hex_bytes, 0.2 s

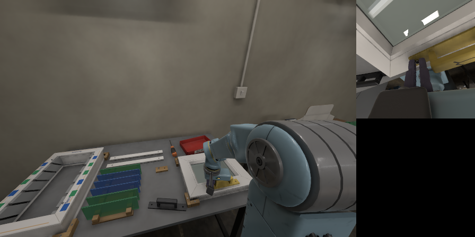R 143 494 379, 0 100 1, 100 0 -8, 7. Camera 557, 0 40 92, 100 0 0

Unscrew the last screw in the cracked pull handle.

7F08097FF7F17FD338FF0
